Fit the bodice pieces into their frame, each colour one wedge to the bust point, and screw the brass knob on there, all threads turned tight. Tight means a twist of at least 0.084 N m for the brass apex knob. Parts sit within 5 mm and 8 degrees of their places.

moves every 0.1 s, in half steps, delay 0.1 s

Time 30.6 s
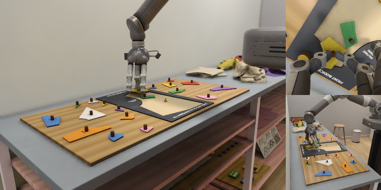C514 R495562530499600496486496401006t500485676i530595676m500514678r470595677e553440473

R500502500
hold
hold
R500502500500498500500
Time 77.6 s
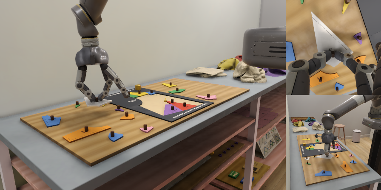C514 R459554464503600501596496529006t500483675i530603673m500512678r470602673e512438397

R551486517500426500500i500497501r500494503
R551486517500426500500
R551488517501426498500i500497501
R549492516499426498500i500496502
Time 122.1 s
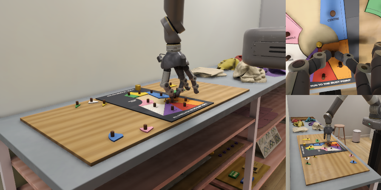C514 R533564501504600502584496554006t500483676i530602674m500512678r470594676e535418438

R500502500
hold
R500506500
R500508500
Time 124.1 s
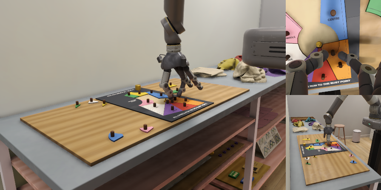C514 R533562501504600502583496555022t500476676i530621660m500521678r470622660e536415437

R500464527500480500500
R501470554500464500500
R502476578498450499500
R504480593498440499500i500502498
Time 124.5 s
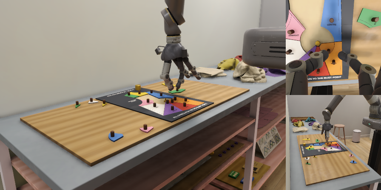C514 R534555507503600503574495567022t500476676i530623658m500521678r470624657e539413439

R507486598500436500500
R505490597502436501500
R505494599502436501500
R505498599499436502500
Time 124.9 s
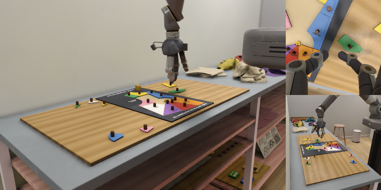C514 R535552529502600504534496594022t500476676i530623659m500521678r470625657e547418453

R505504599499436502500i500503497
R505508597502436501500
R503512597502438501500
R502516592501440502500
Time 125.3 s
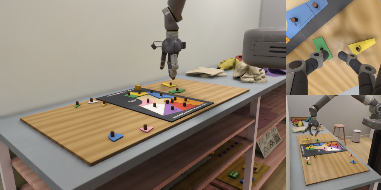C514 R536553553500600504478496598022t500476676i530623659m500521678r470625657e558433472

R503522584501444502500
R503526561501460502500
R500528537502476501500
R499516516502488501500
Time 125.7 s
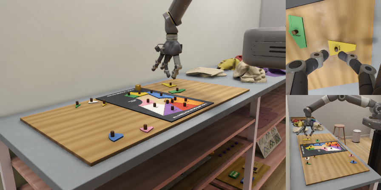C514 R537557569498600503447497585022t500476676i530622659m500521678r470625657e563447480

hold
hold
hold
hold
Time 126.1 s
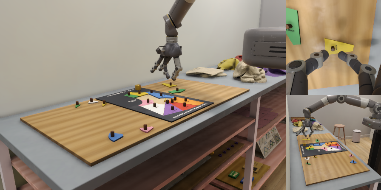C514 R537559571498600503442496581022t500476676i530622659m500521678r470625657e564450482

hold
R500512500
R500524500
R500530500
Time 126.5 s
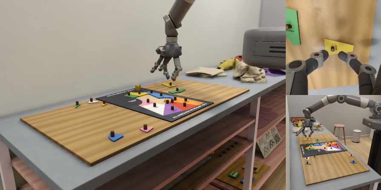C514 R537561571498600503442496582022t500476676i530622659m500521678r470625657e564452482

R500526500t500504500i500502498m500495500
R500518500t500505500
R500510500t500505500m500495500
R499504502t500505500i500503497m500494500
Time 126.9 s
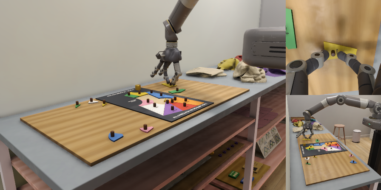C514 R536566571498600503442496582015t500479676i530622660m500518678r470625657e564455483

Rt500505500m500495500
R500500500t500505500m500494500
Rt500501500m500498499
Rt500504498i500502498m500492496r500499501
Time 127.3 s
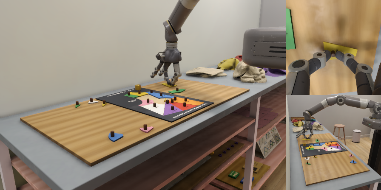C514 R536566571498600503442496582008t500483676i530621660m500514679r470625657e564455483

Rt500507497i500498501m500487494r500495505
R500500500t500509496i500494505m500485493r500490508
R500494500i500493505
R500486500t500509496i500494504m500485494r500492506
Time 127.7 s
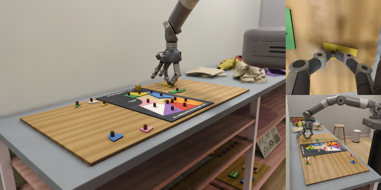C514 R536566571498600503442496582006t500483676i530616664m500513678r470620661e564455483

R500472500i500495503r500492506
R501464498500502500500i500493505r500492505
R497464495500510500500i500492505r500492505
R493468488500520500500r500493505
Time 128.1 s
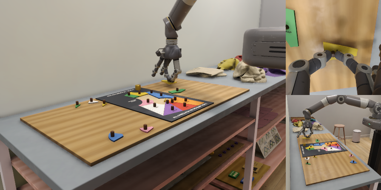C514 R536561571497600504443496582006t500484675i530609669m500513678r470610668e564451482

R484472475498540499500i500499501r500492505
R477476466498560499500i500499500r500495503e459468467
R472480461500570500500r500501499
R470484458500574500500i500500499r500501499
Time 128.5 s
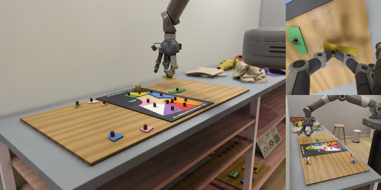C514 R533555566498600504470496595006t500484675i530605672m500513678r470601674e558444477

R473486457500574500500i500497501r500499500
R475488457499574498500i500495502
R473490457498576499500i500493503r500497501
R471494456500576500500i500494503r500496502
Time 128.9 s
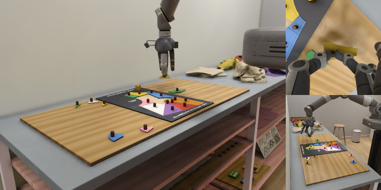C514 R527551556501600504527496596006t500484675i530601673m500513678r470601674e549438468

R473494457500574500500
R472496459500574500500r500496502
R472500459499576498500
R471504456498576499500
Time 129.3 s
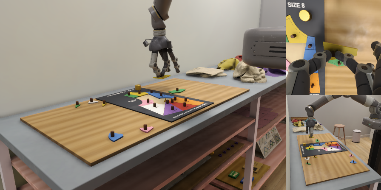C514 R520550546503600503581496559006t500484675i530595676m500513678r470596676e538436457

R471504456500574500500
R473504457500574500500
R473508457500574500500
R472512459500576500500
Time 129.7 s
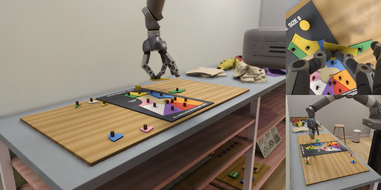C514 R514551536504600500600496505006t500484675i530595676m500513678r470595676e530437449

R472512459498576499500
R472512459498574499500
R474514459501570498500
R476516462501564498500e468524459
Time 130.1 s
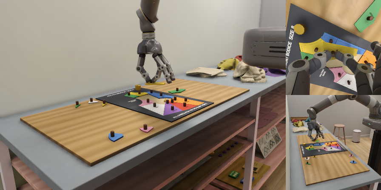C514 R508553528504600498589496455006t500484675i530595676m500513678r470595676e524440443

R483518474500546500500e477524472
R492524485500528500500
R498528493500514500500
R499530498
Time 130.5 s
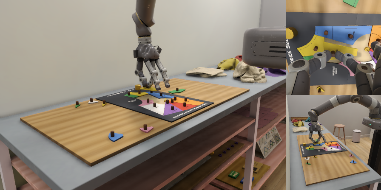C514 R504559521503600497565496425006t500484675i530595676m500513678r470595676e518446436

R500526500
R500522500
R500512500
hold
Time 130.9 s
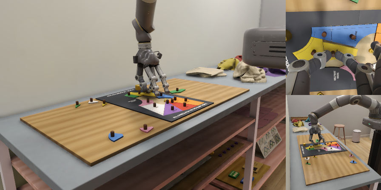C514 R504564521503600497565496424006t500484675i530595676m500513678r470595676e518449437

hold
R502500501500502500500
R499504502500504500500
R499506502
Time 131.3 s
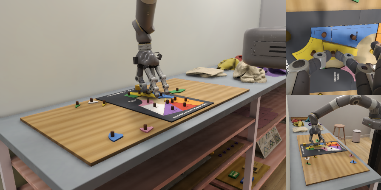C514 R504564521503600497564496424006t500484675i530595676m500513678r470595676e518449437

R500508500
R501508502
R501504504500502500500t500507498m500489496
R501502502t500502499m500496499
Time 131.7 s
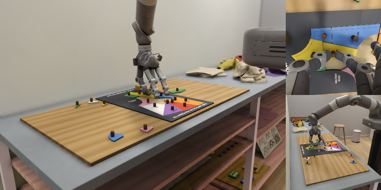C514 R504566522503600497563496423006t500484675i530595676m500513678r470595676e518451438

R500502500t500499500m500501500
R500500500t500498500m500502500
Rt500497500m500503500
R500496500t500496500m500504500
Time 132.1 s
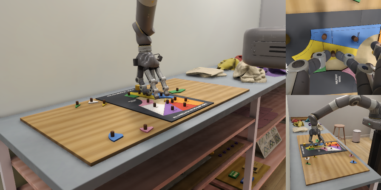C514 R504566522503600497563496423010t500482676i530595676m500515678r470595676e518451438

R500494500t500494500i500515492m500506500r500514492
Rt500496500i500517491r500520488
Ri500517490r500521487
R500500500i500515489r500516489
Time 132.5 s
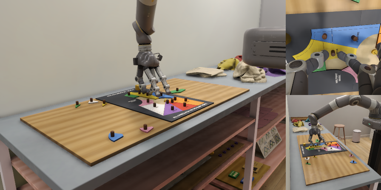C514 R504565522503600497563496423020t500477676i530608670m500520678r470609669e518450438

Ri500513490r500511491
R500496500i500511491r500507494
R500480500
R498462499
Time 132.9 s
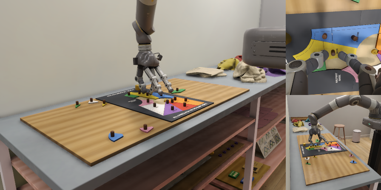C514 R504565522503600497563496423021t500477676i530623659m500521678r470623658e518450438

R488456497500492500500r500501499
R473460492501482498500r500501499
R444468484503466497500
R418474474506450495500
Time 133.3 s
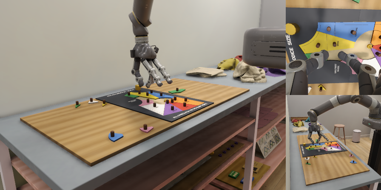C514 R500556521504600498571496429021t500477676i530624657m500521678r470624657e519445436

R405482468506442493500
R401488467507438496500
R399494469507436498500
R399498469509436498500
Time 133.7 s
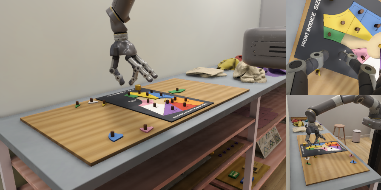C514 R478552514507600506595495468021t500477676i530624657m500521678r470624657e516445430

R401506469509438498500
R401510467508438500500
R405516470508440502500
R414518473507446504500
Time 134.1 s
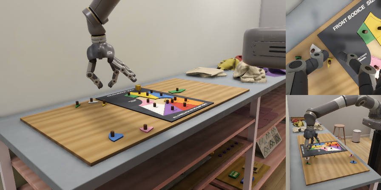C514 R456553507503599514598494516021t500477676i530624657m500521678r470624657e513450426

R440526483505460504500
R464528489503476503500
R485520496
hold
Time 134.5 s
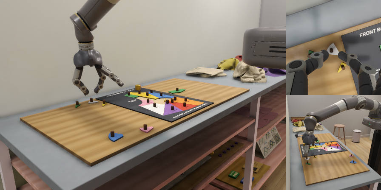C514 R444559504498598518591494542021t500477676i530624657m500521678r470624657e512457426

hold
hold
R499512502
R500522500
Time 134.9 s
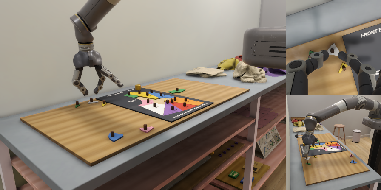C514 R444559504497598518591495541021t500477676i530624657m500521678r470624657e512457426

R502526501
R500524500t500504500m500495500
R500518500t500505500m500494500
R500512500
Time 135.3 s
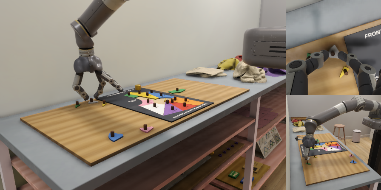C514 R444565504498598518591495541018t500478676i530624657m500519678r470624657e511461427

Rt500505500m500494500
Rt500505500m500494500
R500500500t500505500m500494500
Rt500501499m500496498
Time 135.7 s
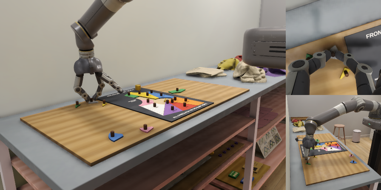C514 R444566504497598518591495541008t500483676i530624657m500514679r470624657e511462427

Rt500505498i500496503m500491496r500496503
Rt500508496i500493506m500486493r500493506
R500498500t500510496i500492506m500485493r500492506
R500494500t500510496i500492506r500492506
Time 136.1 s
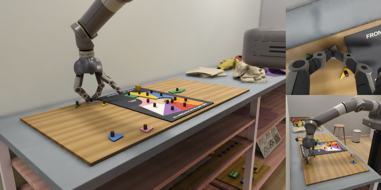C514 R444566504497598518591495541006t500483676i530620661m500512678r470620661e511462427

R500486500i500492506r500492506
R500474500i500492505r500492505
R504462499500498500500i500492505r500492505
R518454497500494500500i500492505r500492505
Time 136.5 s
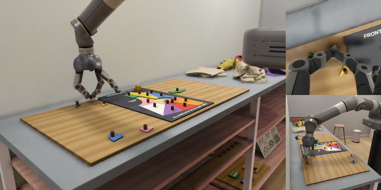C514 R444562504497598518591495542006t500483676i530610668m500512678r470610667e511460427

R533450495500486500500i500492505r500492505
R559460492500476500500i500492504r500493504e512418472
R578472489500468500500i500491504r500492504
R591478487499462498500i500492504r500492504
